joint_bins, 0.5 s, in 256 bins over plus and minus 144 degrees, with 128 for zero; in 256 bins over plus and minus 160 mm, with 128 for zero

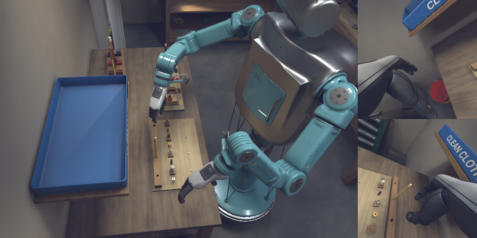R joints 53 35 -47 102 53 -75 11, 515 -133 226, -1 0 -100, 78 62 -1, 22, tips 15 21 124, 15 73 126, 7 43 74. L joints 43 17 -10 108 18 -106 15, 537 247 293, 0 0 -100, -100 0 0, 96, tips 15 12 123, 21 -106 124, 4 -106 125. Torso joints 395. Base. Camera 782 552 1104, -30 -56 -77, -90 43 4

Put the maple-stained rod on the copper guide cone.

132 117 124 116 122 130 130 57 128 128 128 128 128 128 128 128 128 128 128 128 128 128 128 128 255 128 128 128 128 128 128 128 128 128 128 128 128 128
